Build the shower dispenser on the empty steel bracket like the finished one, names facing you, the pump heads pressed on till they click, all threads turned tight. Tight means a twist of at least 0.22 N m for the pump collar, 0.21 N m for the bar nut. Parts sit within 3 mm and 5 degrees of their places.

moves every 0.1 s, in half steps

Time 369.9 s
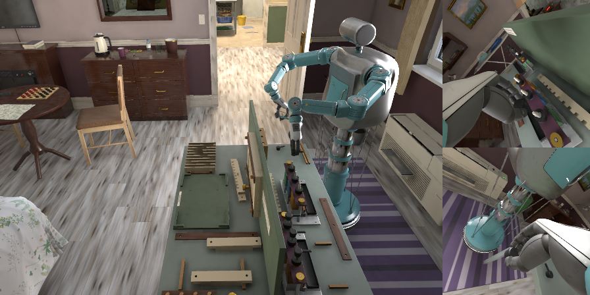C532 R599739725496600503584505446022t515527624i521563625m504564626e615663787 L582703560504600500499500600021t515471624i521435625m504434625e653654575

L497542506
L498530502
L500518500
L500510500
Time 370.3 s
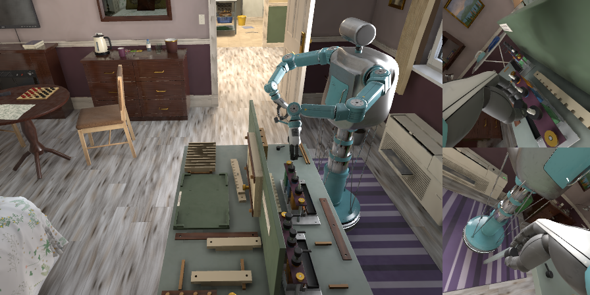C532 R599739725496600503584505446022t515527624i521563625m504564626e615663787 L582710561504600500500500600021t515471624i521435625m504434625e653657576

L500504500
hold
hold
L508506501498504516500t501492498i500505499m500504499
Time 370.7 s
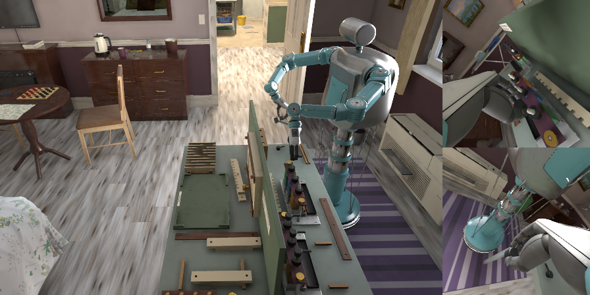C532 R599739725496600503584505446022t515527624i521563625m504564626e615663787 L582710561502600500500500600021t515471624i521435625m504434625e653658576

L516512502499506530500t502485496i500509498m500506498
L518512502501504526500t502482494i500511496m500507497
L510508501502502518500t502481494i499512496m500508497
L502508502t501484495i499510497
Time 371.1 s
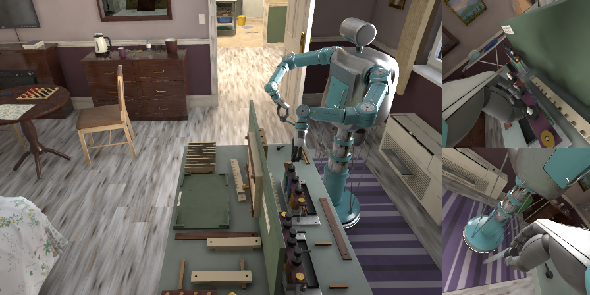C532 R599739725496600503584505446022t515527624i521563625m504564626e615663787 L584713561486599500503500600019t516470624i522436625m504435625e663660570

L498506502t501487496i499507498m500506498
L494504499
L492502499500500498500
L490502499500500486500
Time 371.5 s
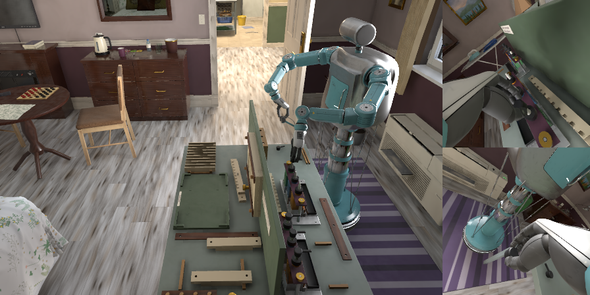C532 R599739725496600503584505446022t515527624i521563625m504564626e615663787 L583714561487599501503500600020t516470624i521436625m504435625e662661570

L490504501499500476500
L492506501499500474500
L496510500500500480500
L498508500501500488500t500486496i500509498
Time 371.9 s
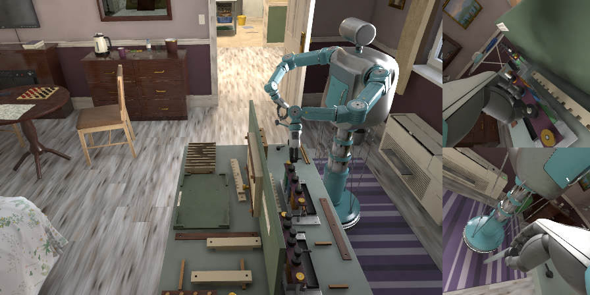C532 R599739725496600503584505446022t515527624i521563625m504564626e615663787 L582714561503600500503500600020t516470624i521436625m504435625e654660576

Lt500484495i500510497m501507498
Lt501482495i499511497
Lt501481494i499511496m501508497
Lt501478493i499513496m500509497
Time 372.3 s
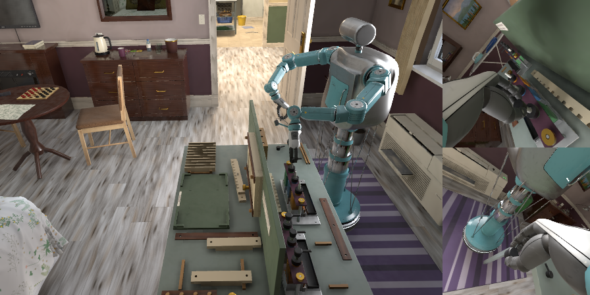C532 R599739725496600503584505446022t515527624i521563625m504564626e615663787 L582714561504600501503499600019t516470624i521436625m504435625e653660577

L502510500t502472489i499518494m500511496
L502512500t502471489m500512496
L502516500t502471488i499518493
L502518498
